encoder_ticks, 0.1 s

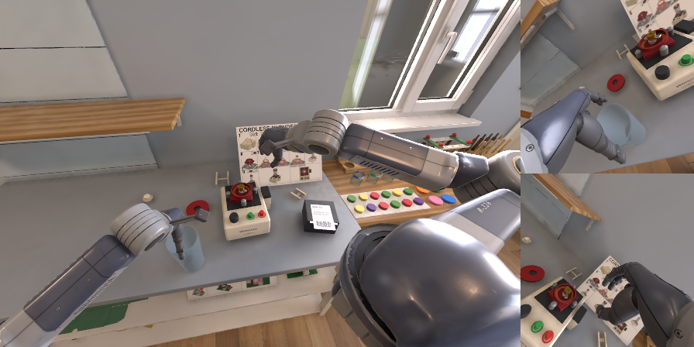R joints 88 99 -73 120 67 -58 50, 483 -323 331, 33 -2 -94, 94 -10 33, 38, tips 15 20 124, 24 74 126, 6 74 125, -10 40 66, -22 39 60. L joints 16 63 -73 101 33 -90 56, 485 -17 163, 0 0 -100, -97 25 0, 96, tips 15 12 123, 23 -105 125, 6 -106 126, -10 -40 66, -21 -39 59. Torso joints 601. Base. Head -33 39. Camera 105 -48 653, 65 -42 -64, -54 -84 0
3047,3171,1222,3416,2810,1386,2615,38,15,20,124,24,74,126,6,74,125,-10,40,66,-22,39,60,2233,2765,1216,3199,2424,1021,2684,96,15,12,123,23,-105,125,6,-106,126,-10,-40,66,-21,-39,59,601,0,0,2048,1675,2497

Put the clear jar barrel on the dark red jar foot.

3048,3170,1221,3416,2809,1386,2615,38,15,20,124,24,74,125,6,74,125,-10,40,66,-21,39,60,2243,2753,1195,3195,2413,1044,2684,96,15,12,123,23,-105,125,6,-106,126,-10,-40,66,-21,-39,58,602,0,0,2048,1675,2497
